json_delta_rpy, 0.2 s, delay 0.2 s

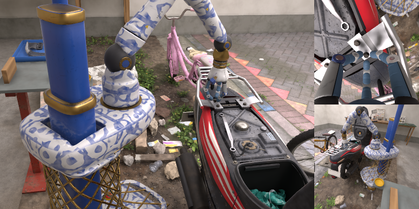R 453 -195 61, 0 0 -100, 27 96 0, 21, tips 0 -18 146, 16 9 146, -16 9 147. Base. Camera -672 -775 705, 68 55 -49, 64 -76 3

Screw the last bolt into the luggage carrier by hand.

{"arm": {"position": {"x": 0.5, "y": -0.3, "z": -1.8}, "rotation": {"roll": -0.1, "pitch": 0.0, "yaw": 25.8}, "grip": 0.14}}
